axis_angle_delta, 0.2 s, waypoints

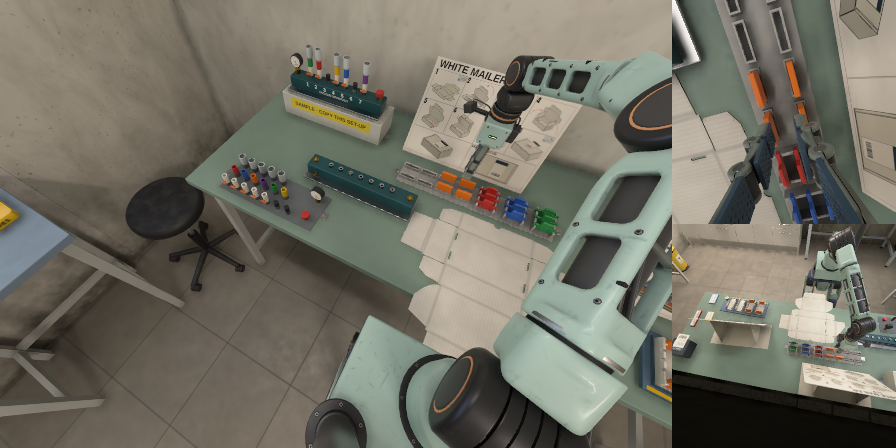R 649 79 111, -1 0 -100, 100 -1 -1, 24. Base. Camera -21 168 701, 45 25 -86, 48 -88 0

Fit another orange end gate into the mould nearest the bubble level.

position: 2.0 3.4 -1.8; rotation: 0.24 -0.97 -0.03 0.4
base: 0.0 0.0 0.0
